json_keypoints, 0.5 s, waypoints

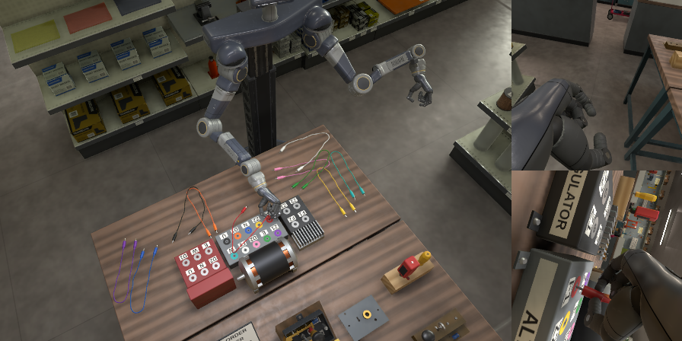R 620 -345 80, 65 -57 -50, 65 76 -2, 2, tips 18 34 106, 19 57 107, 6 46 62, -10 43 56, -22 42 51. L 499 502 205, 29 -62 -73, -91 -42 0, 14, tips 17 -26 106, 17 -68 108, 6 -44 74, -10 -40 66, -21 -39 59. Base. Camera 1266 -661 1587, -50 21 -84, 47 88 -5
{"right": {"points": [541.4, -276.4, 140.6, 612.4, -353.1, 80.5, 626.9, -336.1, 80.1], "thumb": [18.3, 33.9, 106.4], "index": [18.5, 56.7, 107.5], "middle": [6.5, 45.7, 62.1], "ring": [-10.0, 42.6, 56.0], "little": [-21.8, 41.8, 51.0]}, "left": {"points": [464.2, 575.6, 293.2, 483.6, 494.2, 205.4, 514.7, 508.8, 205.5], "thumb": [17.1, -26.2, 106.3], "index": [17.2, -67.5, 107.6], "middle": [6.3, -43.6, 74.1], "ring": [-9.8, -40.3, 65.8], "little": [-21.4, -39.0, 59.4]}, "base": [0.0, 0.0, 0.000]}

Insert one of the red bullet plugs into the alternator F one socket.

{"right": {"points": [538.5, -273.0, 137.6, 609.9, -348.8, 77.2, 622.9, -333.7, 76.8], "thumb": [21.2, 54.5, 94.1], "index": [22.5, 37.7, 94.4], "middle": [6.5, 45.2, 62.5], "ring": [-10.3, 42.2, 56.2], "little": [-21.2, 41.0, 51.5]}, "left": {"points": [464.6, 575.3, 293.2, 483.9, 494.0, 205.5, 514.9, 508.5, 205.5], "thumb": [16.9, -25.9, 106.2], "index": [16.9, -67.4, 107.2], "middle": [6.3, -43.6, 74.5], "ring": [-9.8, -40.6, 66.3], "little": [-21.1, -39.0, 58.5]}, "base": [-0.1, 0.4, 0.000]}
